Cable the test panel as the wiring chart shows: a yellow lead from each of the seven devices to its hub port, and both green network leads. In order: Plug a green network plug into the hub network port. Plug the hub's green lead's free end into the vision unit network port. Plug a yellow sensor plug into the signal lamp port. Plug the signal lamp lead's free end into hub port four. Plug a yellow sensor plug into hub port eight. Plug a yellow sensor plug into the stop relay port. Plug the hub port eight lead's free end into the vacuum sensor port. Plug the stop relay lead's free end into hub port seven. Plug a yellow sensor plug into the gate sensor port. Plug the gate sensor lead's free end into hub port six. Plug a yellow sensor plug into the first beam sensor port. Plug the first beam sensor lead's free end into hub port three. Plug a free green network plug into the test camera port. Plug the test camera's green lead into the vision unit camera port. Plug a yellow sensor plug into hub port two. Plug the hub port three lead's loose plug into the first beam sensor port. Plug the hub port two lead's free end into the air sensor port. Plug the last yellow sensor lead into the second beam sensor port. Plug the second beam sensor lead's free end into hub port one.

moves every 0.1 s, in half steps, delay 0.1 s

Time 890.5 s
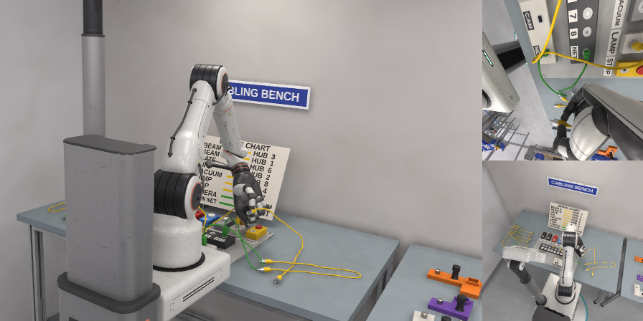C513 R518627609533501406513599506000t525551654i526580656m509564589r486561579l468560572e477525593

R459482532525496457500
R459482532526496459500
R461484533528494460500
R461486533532494462500
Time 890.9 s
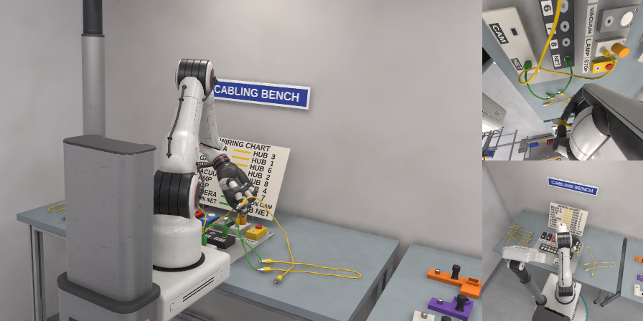C513 R509624617536507407544587523000t525551654i526580656m509564589r486561579l468560572e467522591

R459486532536494465500
R461490529535494469500
R463496529535492471500
R466504527536492475500
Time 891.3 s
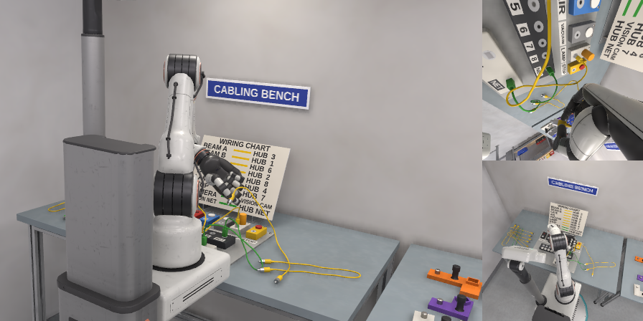C513 R501622625544519412563563545000t525551654i526580656m509564589r486561579l468560572e459519587

R466510525538492477500
R468514524537494481500
R468518524537494485500
R470522522536492487500
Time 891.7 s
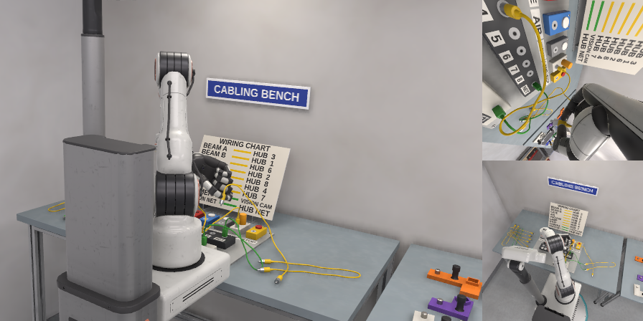C513 R493625632553533422569535563000t525551654i526580656m509564589r486561579l468560572e453518584

R471524520536492489500
R475526519534492491500
R480532515527492494500
R484538510521494497500
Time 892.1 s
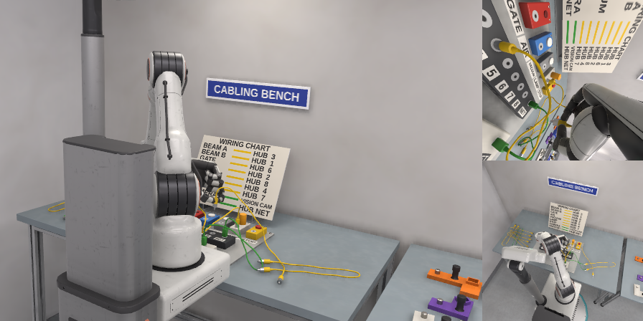C513 R488631638561547437567511573000t525551654i526580656m509564589r486561579l468560572e448518583

R489544506514496498500
R495548503508498499500
R500550500
R502546498
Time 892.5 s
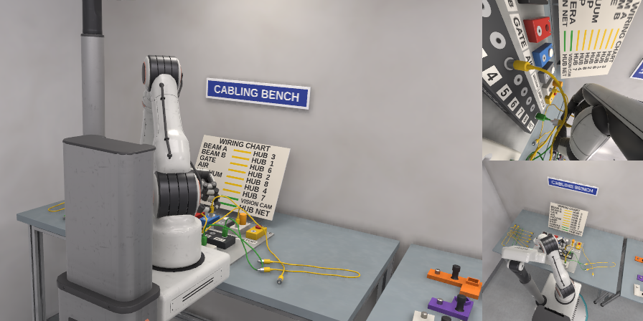C513 R485641641565552444565500576000t525551654i526580656m509564589r486561579l468560572e445522588

R502538498
R500526498i504479488
R500516498t502520490i504481489
R500508498t502517492i504483491
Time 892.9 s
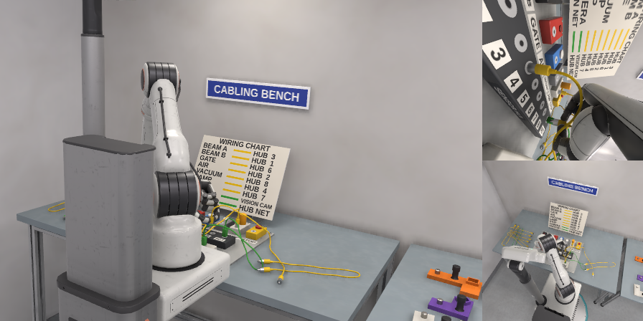C513 R485649641565552444565501576000t525551654i526580656m509564589r486561579l468560572e443526593

R500502498502500500500t501513494i502487493m500500499r500501499l500500499
Rt501511496i499489495
Rt502512494l501500500
Rr499500500
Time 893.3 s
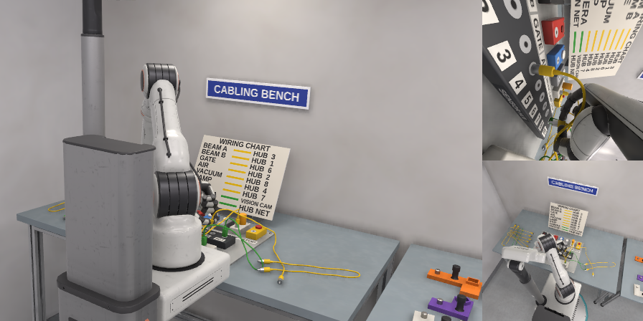C513 R485651641564553445565500576000t523551655i529580656m509564588r486562578l468560571e443527594

Ri501489495m500500501
R503498496
hold
hold
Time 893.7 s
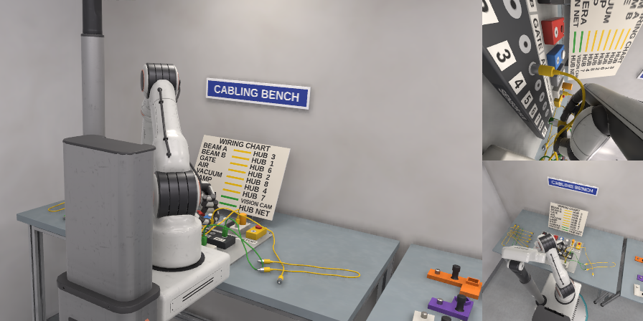C513 R485651641564553445565500576000t523550655i526580657m509564589r485562579l469560571e443527594

R502500498
hold
hold
hold
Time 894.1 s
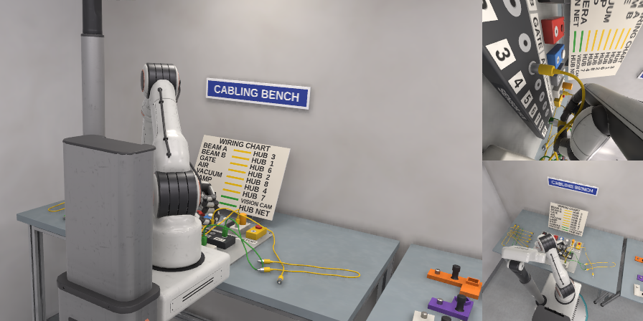C513 R485651641564553445565500576000t523550655i526580657m509564589r485562579l469560571e443527594

R500498498500500498500
R500504498501500494500
R498510500503500490500
R499512504504500488500
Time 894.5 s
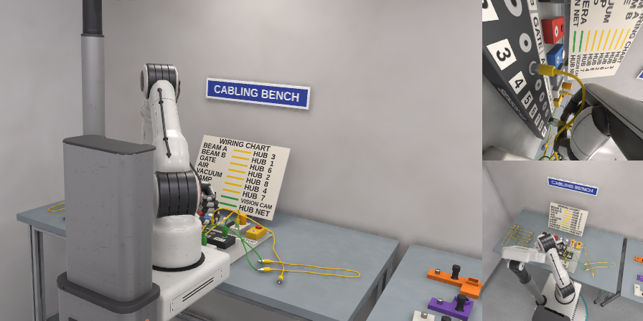C513 R485651641565552445565499576000t523550655i526580657m509564589r485562579l469560571e442528594

R503512508504500488500t503513494i502488494
R508508511503500492500
R512504514t503512495i502489495
R508502511
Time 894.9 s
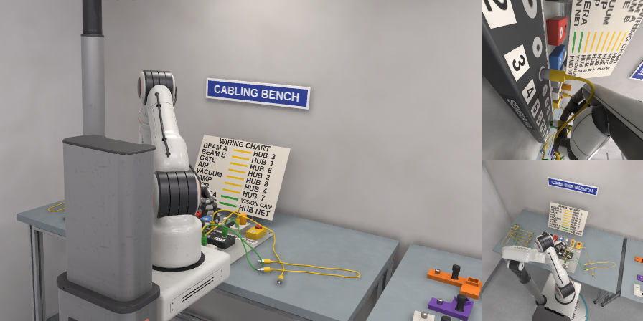C513 R486653643569548446565492576000t523550655i526580657m509564589r485562579l469560571e440533599

R503504505
R502506500
R502506498
R500506498t502513494i501488493
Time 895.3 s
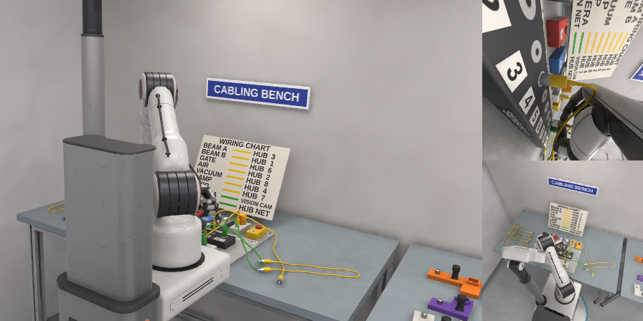C513 R487655645569548446565492576000t523550655i527580657m509564589r485562579l469560571e440534600

R500508498t503516493i502485492
R500510498t504518491i503483490
R503510496t505520490i504481489
R503512496t505522489i502479488
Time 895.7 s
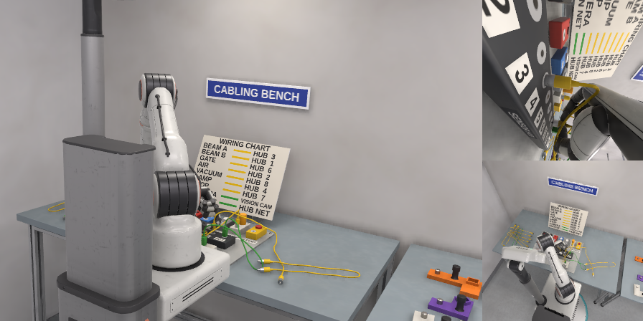C513 R487656645569548446565492576000t522551655i528580657m509564589r485562579l469560571e440535601

R501512496t506524487i502477486
R503512496
R503514496
R503512496
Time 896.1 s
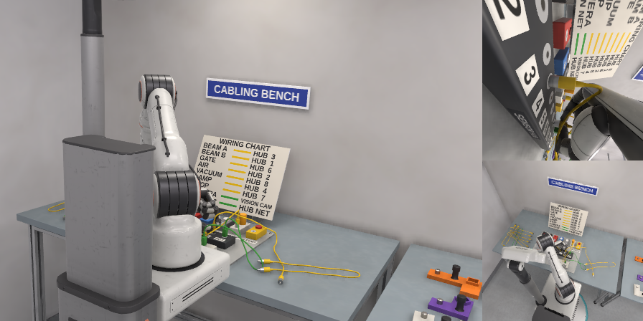C513 R487658645569549446565492576000t520551654i526580657m509564589r485562579l469560571e440536602

R503512496
hold
hold
R505510497
